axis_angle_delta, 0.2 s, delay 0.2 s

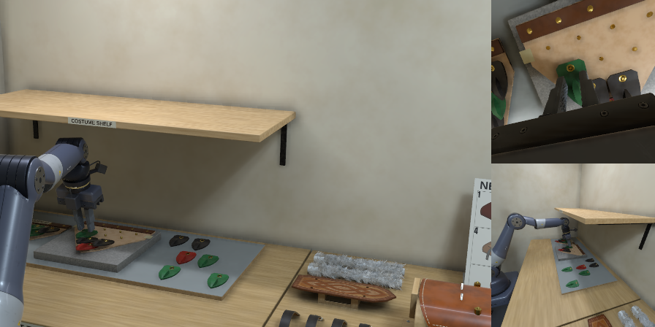R 643 136 66, 24 0 -97, -1 -100 0, 21. Base. Camera -804 -773 684, 92 30 -25, 31 -95 3

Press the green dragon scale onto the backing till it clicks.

position: 2.2 0.1 -0.8; rotation: 0.00 -1.00 0.04 7.5
base: 0.0 0.0 0.0
